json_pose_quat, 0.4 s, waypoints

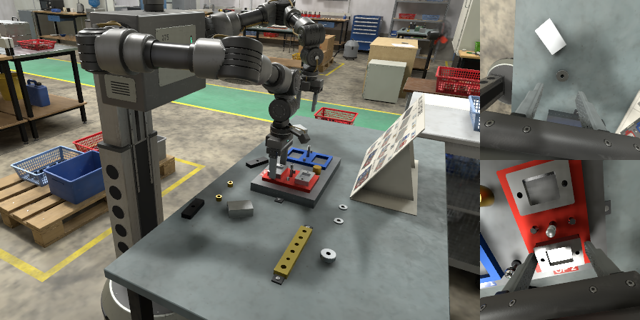R 493 18 906, 0 0 -100, -4 -100 0, 80. L 460 430 1001, 0 0 -100, 100 -5 0, 55. Base. Camera 797 -948 1422, -37 82 -44, 90 43 3
{"right": {"position": [0.493, 0.018, 0.906], "rotation": [0.002, 1.000, -0.020, 0.000], "gripper": 0.080}, "left": {"position": [0.460, 0.430, 1.001], "rotation": [0.001, -0.724, -0.690, 0.000], "gripper": 0.055}, "base": [0.000, 0.000, 0.000]}

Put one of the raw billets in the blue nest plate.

{"right": {"position": [0.493, 0.018, 0.916], "rotation": [0.001, 1.000, -0.025, 0.002]}, "left": {"position": [0.458, 0.433, 0.998], "rotation": [0.001, -0.733, -0.681, 0.000], "gripper": 0.089}, "base": [0.000, 0.000, -0.001]}
